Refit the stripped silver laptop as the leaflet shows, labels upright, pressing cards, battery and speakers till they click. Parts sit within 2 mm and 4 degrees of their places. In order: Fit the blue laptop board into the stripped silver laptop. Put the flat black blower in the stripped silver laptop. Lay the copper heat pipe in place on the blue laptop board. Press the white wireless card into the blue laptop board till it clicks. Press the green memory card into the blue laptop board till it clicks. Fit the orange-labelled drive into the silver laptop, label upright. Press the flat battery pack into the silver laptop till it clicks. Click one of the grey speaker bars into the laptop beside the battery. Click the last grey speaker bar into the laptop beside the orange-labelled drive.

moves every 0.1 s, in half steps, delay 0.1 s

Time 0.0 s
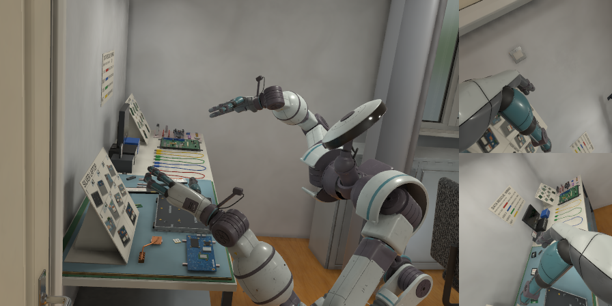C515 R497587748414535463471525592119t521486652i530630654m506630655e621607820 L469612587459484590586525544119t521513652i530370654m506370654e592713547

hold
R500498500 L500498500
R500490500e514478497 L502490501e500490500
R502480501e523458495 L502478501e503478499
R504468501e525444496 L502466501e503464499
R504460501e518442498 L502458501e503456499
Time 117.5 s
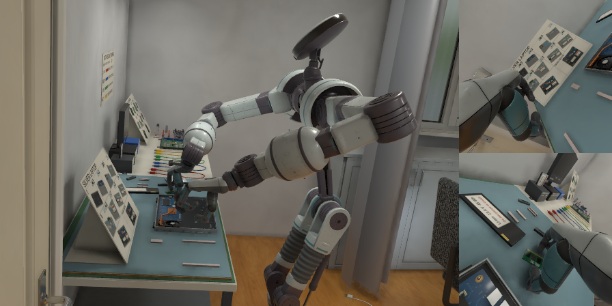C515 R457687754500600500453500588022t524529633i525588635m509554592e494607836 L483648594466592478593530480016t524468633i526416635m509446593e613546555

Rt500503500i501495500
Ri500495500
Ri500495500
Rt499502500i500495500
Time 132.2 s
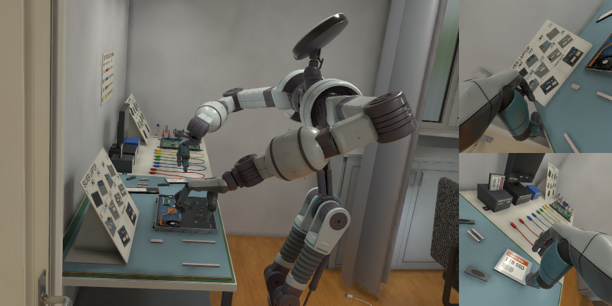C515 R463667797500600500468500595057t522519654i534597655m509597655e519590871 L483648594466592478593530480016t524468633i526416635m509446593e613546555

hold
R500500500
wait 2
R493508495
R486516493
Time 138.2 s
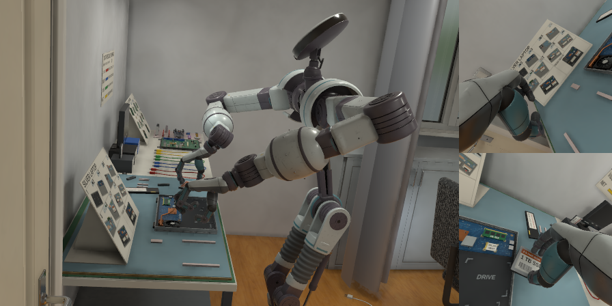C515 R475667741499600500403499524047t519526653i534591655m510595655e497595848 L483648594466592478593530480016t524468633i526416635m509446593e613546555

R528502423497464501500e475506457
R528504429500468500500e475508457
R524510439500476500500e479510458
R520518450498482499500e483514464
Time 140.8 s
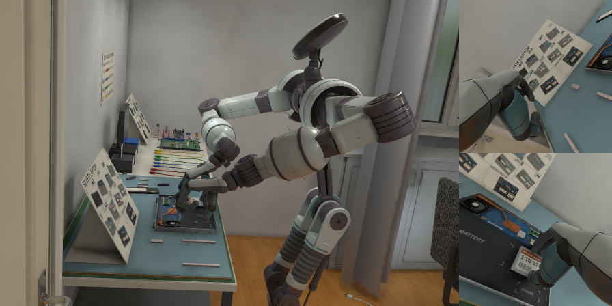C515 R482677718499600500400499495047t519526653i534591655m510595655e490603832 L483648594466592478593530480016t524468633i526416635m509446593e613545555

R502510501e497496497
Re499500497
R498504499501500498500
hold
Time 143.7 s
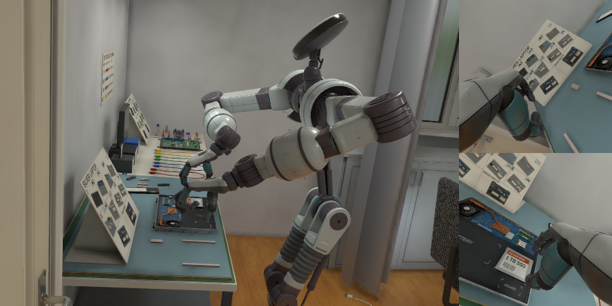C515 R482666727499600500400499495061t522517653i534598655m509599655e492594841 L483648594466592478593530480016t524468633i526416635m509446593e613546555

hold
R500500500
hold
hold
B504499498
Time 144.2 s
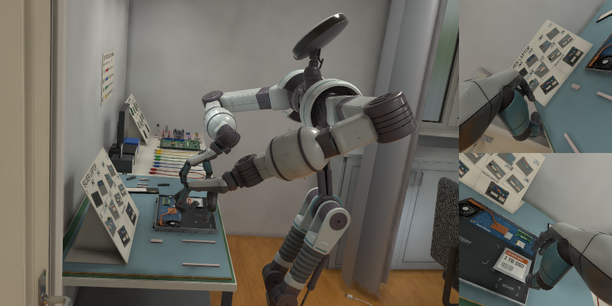C515 R482665727499600500400499495061t522517653i534598655m509599655e493594842 L483648594466592478593530480016t524468633i526416635m509446593e613546555

B517498493
B532496486
B542494482
R485510501501500498500 B541494482
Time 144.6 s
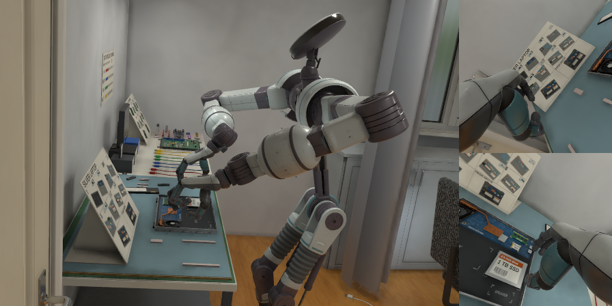C515 R476664730498600500400498497061t522517653i534598655m509599655e489594844 L473647597465591479593531478016t524468633i526416635m509446593e604546555

R491504501 B530495488
hold
hold
hold
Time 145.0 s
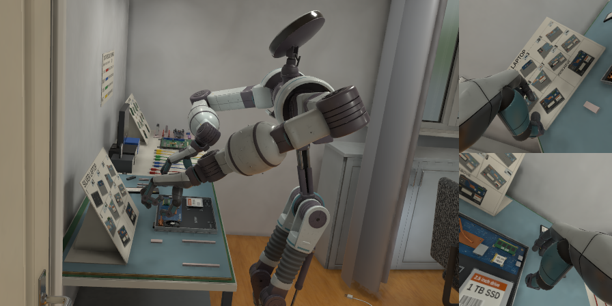C515 R462666734500600500400500500061t522518653i534598655m509599655e480594848 L455649601466592480593529475016t524468633i526416635m509446593e585545555

hold
hold
hold
hold
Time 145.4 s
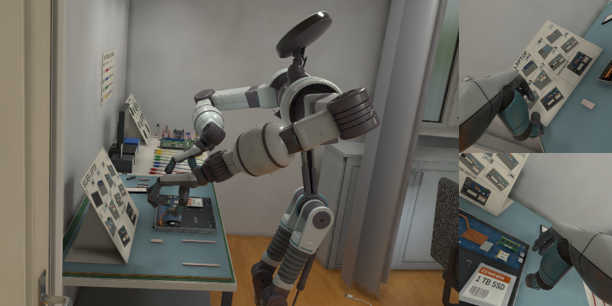C515 R465665734499600501400499500061t522518653i534598655m509599655e481594848 L458648601465592480592530475016t524468633i526416635m509446593e587546555

hold
hold
hold
R489500500500496500500t500501500i500499500m500499500
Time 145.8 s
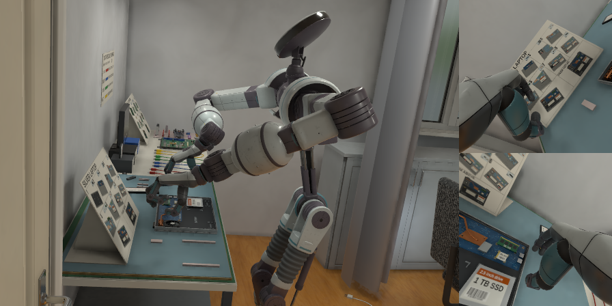C515 R465665734499600501400499500061t522518653i534598655m509599655e481594848 L459647601465591480592530475016t524468633i526416635m509446593e586546555

R478498503499490502500t500505500i500495500m500495500
R466494507498482506500i500495500m500495500
R458492510499472508500t500504500i500495500m500495500
R448490513499460510500t500504500i500497500m500496500e530460551
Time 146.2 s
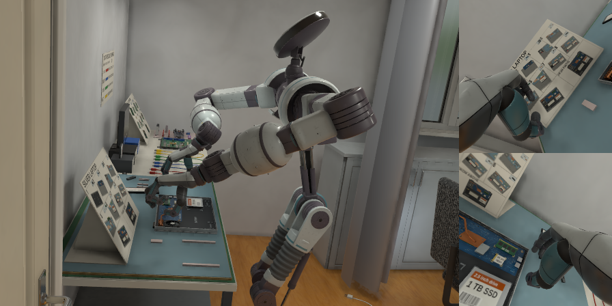C515 R460665734497600500400497491052t522522653i534594655m509594655e482592850 L458648601465592480592530475016t524468633i526416635m509446593e586546555

R443488511500450513500t500502500m500498500e535454555
R438490512500444513500t500509499i499495499m500496499e537454556
R440494513500442511500t499501500i500499500m500499500e536456549
R442498513501442509500e527456537
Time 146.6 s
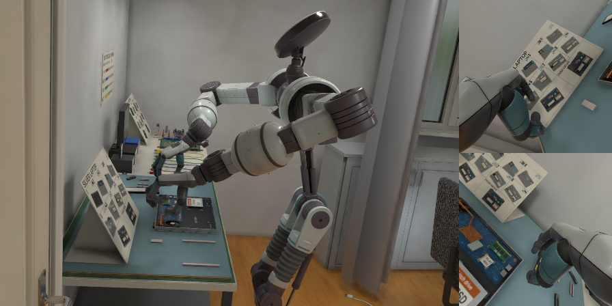C515 R448663737489599499410490458042t522528653i533589654m509590654e488584860 L458648601465592480592530475016t524468633i526416635m509446593e586546555

R445496510504442508500m500501500e517450525
R445498510504440506500t500499500i500501500m500501500e503442510
R446498508506440502500
R450500510506446500500
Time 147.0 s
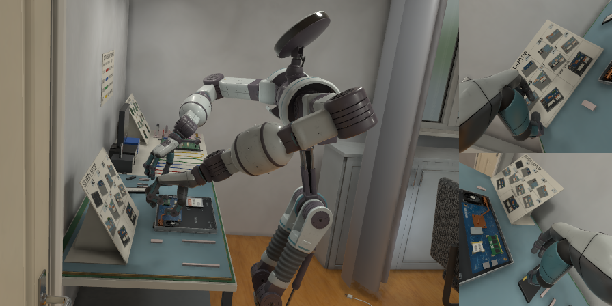C515 R437662739485599497434488426045t521525653i534591655m509591654e491574864 L458647601465591480592530475016t524468633i526416635m509446593e586545555

R454500505507450498500
R463502504505458498500e456392446
R470500502503470497500
R479500505503482497500
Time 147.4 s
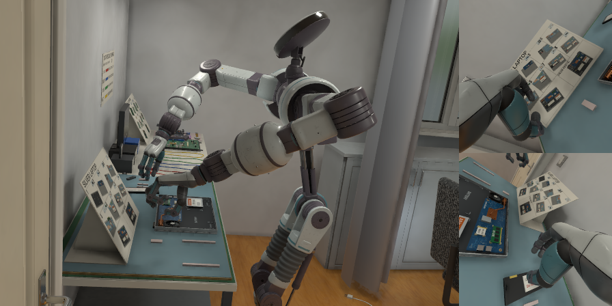C515 R429663740486599496462491408045t521525653i534591655m509591654e484556858 L458648601465592480592530475016t524468633i526416635m509446593e586545555

R486500503503484497500e473434450
R485500505503484497500e478442454
R480500501503486499500e484474469
R478502501503486499500e496522501
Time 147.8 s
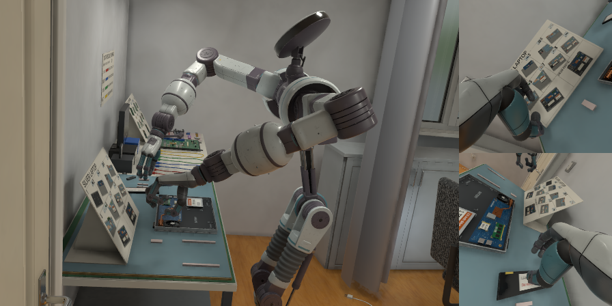C515 R426663741488599496472493404045t521525653i534591655m509591654e479542848 L458648601465591480592530475016t524468633i526416635m509446593e586546555

R482506502503484497500e505568527
R472504507506474496500e508594531 L499498502
R460504511506464494500e501598515
R452508510505458491500e488594492
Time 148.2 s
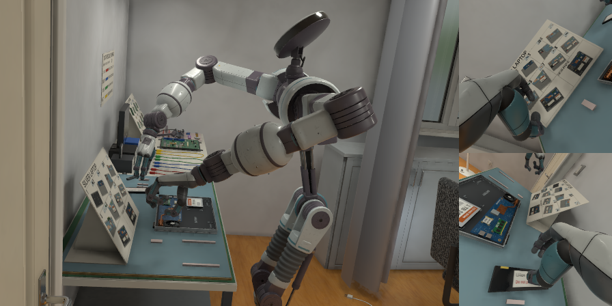C515 R421663741490599498486497401045t521525653i534591655m509591654e479551851 L458647601465592480592530475016t524468633i526416635m509446593e586545555

R449514507504458489500e477582470
R447512505504462489500
R452508504503470491500
R464508506504478495500
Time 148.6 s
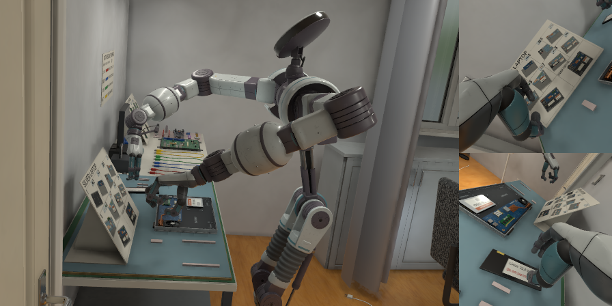C515 R411665743498600499514499401045t521525653i534591655m509591654e475568847 L458647601465592480592530475016t524468633i526416635m509446593e586545555

R475506504503486497500
R485502501501492498500
hold
R499502502
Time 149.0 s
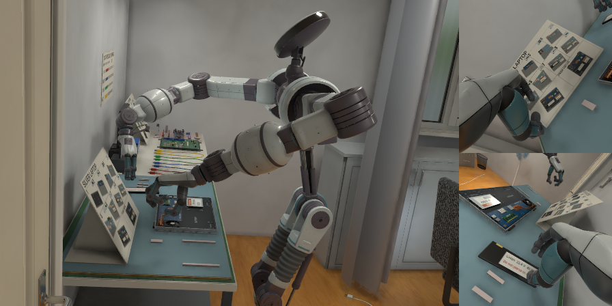C515 R406666744500600499523499403045t521525653i534591655m509591654e472572840 L458647601465592480592530475016t524468633i526416635m509446593e586545555

hold
hold
hold
R508508501
R518516502
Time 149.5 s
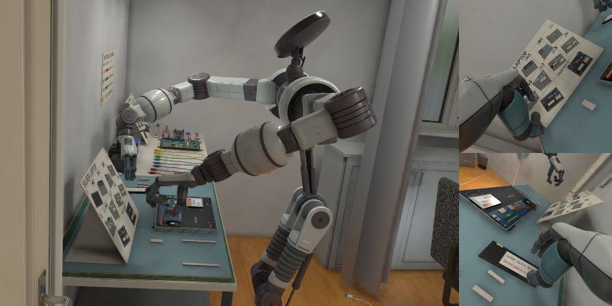C515 R406666744500600500523500403045t521525653i534591655m509591654e472572840 L458648601465592480592530475016t524468633i526416635m509446593e586545555

R536530506e511502517
R546538508
R542544507
R532548505500502500500
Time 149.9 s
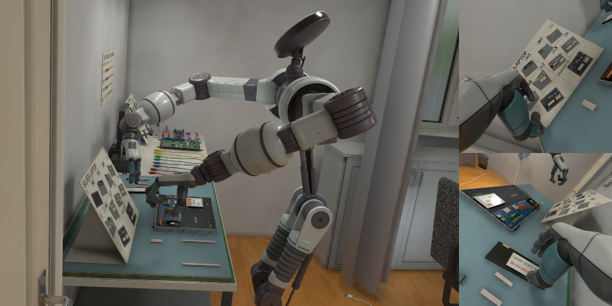C515 R412671745500600500523500403045t521525653i534591655m509591654e474573843 L458647601465592480592530475016t524468633i526416635m509446593e586546555

R518540504
R506528502
R500518500
R500514500e496502494
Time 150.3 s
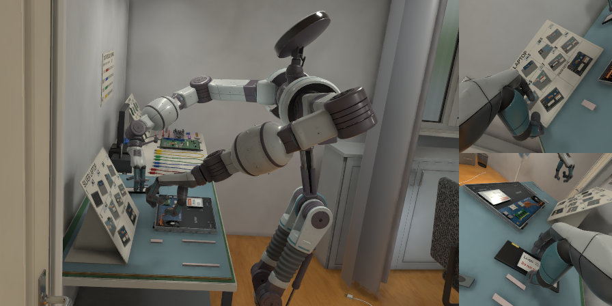C515 R417679745500600500522500402045t521525653i534591655m509591654e475577844 L458648601465592480592530475016t524468633i526416635m509446593e586546555

R502510501
hold
hold
hold
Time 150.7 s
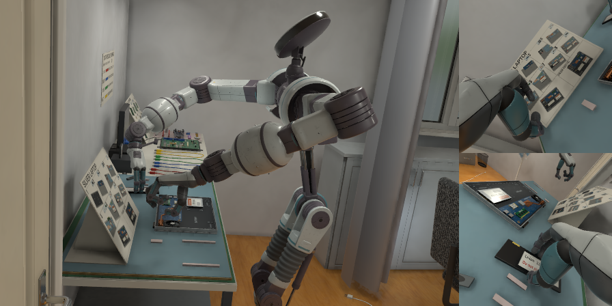C515 R417681745500600500522500402046t521525653i534591655m509591654e475577844 L458648601465592480592530475016t524468633i526416635m509446593e586545555

R500506500
Rt501501500
Rt501504500
hold
hold
Rt501504500
hold
R500508500t501504500
Rt501505500
hold
hold
Rt501505500
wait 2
Rt501506500
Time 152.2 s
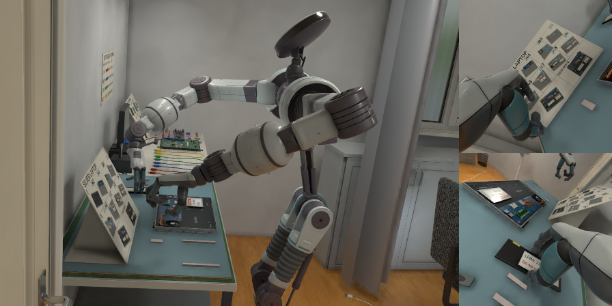C515 R417681746500600501522501402044t521527654i534591655m509592654e474577844 L458648601465592480592530475016t524468633i526416635m509446593e586546555

hold
hold
Rt501507499
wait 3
R501508498
hold
Rt501502499
Rt501508498i500497499m500497499
hold
Ri500497500
hold
Rt501507499
Rt501508499i500498500m500498500
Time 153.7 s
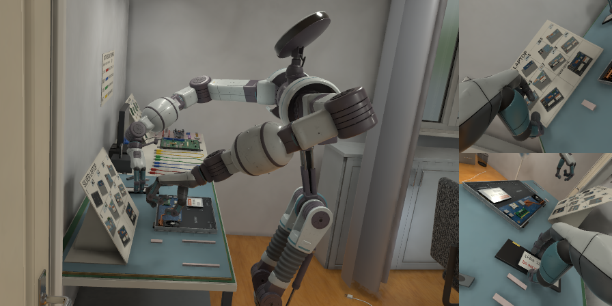C515 R417681745500600500522500402040t521530653i534590655m509590654e474577844 L458647601465592480592530475016t524468633i526416635m509446593e586545555

Rt501509499m500497500
Ri499497499
Rt501510498m500496499
Rt501511498i499496499
Rt501512498
Rt502513497m499496499
Rt502514497i500496500m499495499
hold
Rt502516497m500494499
hold
Rt502518496i500495499m500493498
R500504500
R501500498t502520495i500495499
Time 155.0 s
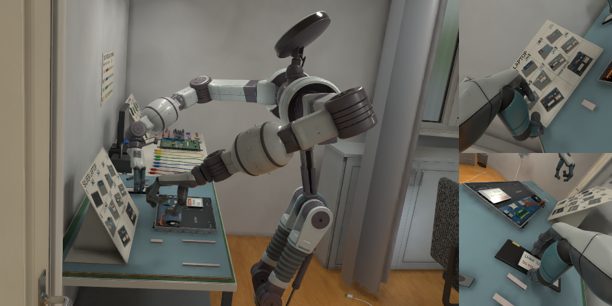C515 R417680745500600500522500402037t521531653i533586654m509590654e475577844 L458647601465592480592530475016t524468633i526416635m509446593e586545555

R501496498
R501492498t502521494m500491497
R500484500t503521494i499493498
R500474500
